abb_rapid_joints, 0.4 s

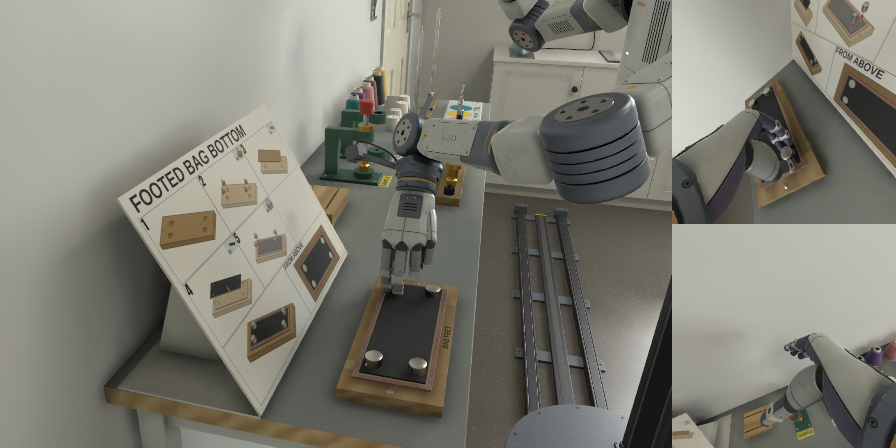R joints 39 64 3 116 -113 84 -91, 544 -362 459, 49 66 -57, 75 -65 -11, 96, tips 15 -12 123, 21 106 124, 4 106 125, -13 107 122, -28 104 102. L joints 67 36 -92 95 47 -107 142, 527 240 42, 0 0 -100, -17 -99 0, 18, tips 15 -30 125, 24 -62 126, 6 -63 126, -10 -40 66, -22 -39 59. Torso joints 781. Base. Camera 576 1036 515, 5 -90 -43, -100 -6 2
T_ROB_R: MoveAbsJ [39.1,63.9,3.5,116.4,-112.8,83.7,-90.8], vmax, fine, tool0;
T_ROB_R: g_MoveTo 96.0;
T_ROB_R: Set_thumb [14.9,-12.0,123.1];
T_ROB_R: Set_index [21.1,105.6,124.2];
T_ROB_R: Set_middle [3.9,106.3,125.3];
T_ROB_R: Set_ring [-12.5,106.7,121.6];
T_ROB_R: Set_little [-28.1,104.4,102.2];
T_ROB_L: MoveAbsJ [66.6,35.5,-91.6,95.4,46.9,-106.6,142.1], vmax, fine, tool0;
T_ROB_L: g_MoveTo 17.7;
T_ROB_L: Set_thumb [14.9,-29.9,124.6];
T_ROB_L: Set_index [24.1,-62.2,125.8];
T_ROB_L: Set_middle [6.2,-62.8,126.0];
T_ROB_L: Set_ring [-9.9,-40.2,65.7];
T_ROB_L: Set_little [-21.6,-39.0,59.4];
Set_torso [781.1];
Set_base [0.0,0.0,0.0];

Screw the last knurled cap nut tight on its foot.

T_ROB_R: MoveAbsJ [39.2,63.9,3.4,116.5,-112.9,83.7,-90.7], vmax, fine, tool0;
T_ROB_L: MoveAbsJ [70.2,44.5,-99.8,107.3,35.0,-89.1,119.0], vmax, fine, tool0;
T_ROB_L: g_MoveTo 0.0;
T_ROB_L: Set_thumb [16.2,-43.6,120.5];
T_ROB_L: Set_index [23.0,-56.2,123.7];
T_ROB_L: Set_middle [6.2,-57.3,122.9];
T_ROB_L: Set_ring [-9.9,-40.2,62.7];
T_ROB_L: Set_little [-20.6,-39.0,56.4];
